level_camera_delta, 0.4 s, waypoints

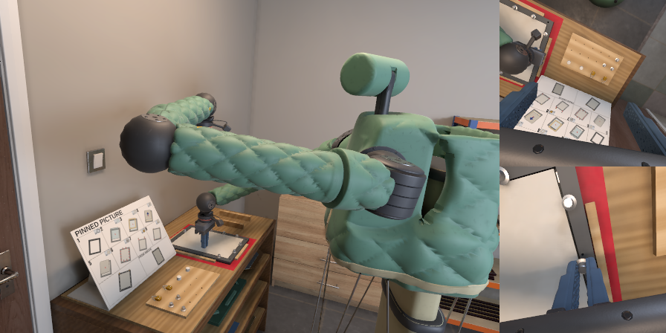R -163 720 1315, 0 100 0, -34 0 -94, 10. L -155 283 1115, 0 100 0, -15 0 -99, 110. Base. Camera 794, 2 25 97, 100 -6 0

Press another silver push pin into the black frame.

R501525499500500500490 L500500500500500500500 B500500500
